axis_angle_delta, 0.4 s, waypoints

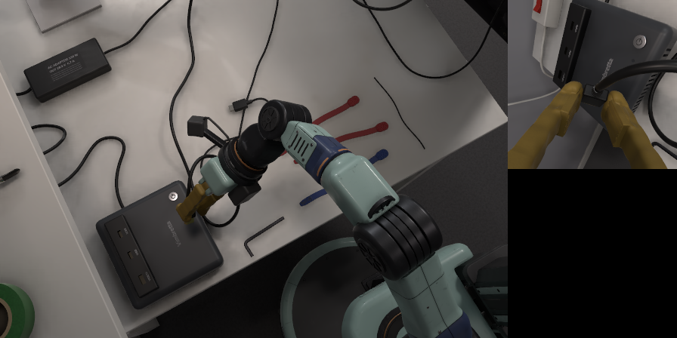R 257 -341 130, 69 4 -73, -72 -6 -69, 20. Camera 252 -177 895, -13 -22 -97, -88 48 1

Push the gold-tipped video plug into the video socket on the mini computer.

position: 3.0 1.7 1.5; rotation: -0.71 -0.09 0.70 36.3; gripper: 0.0
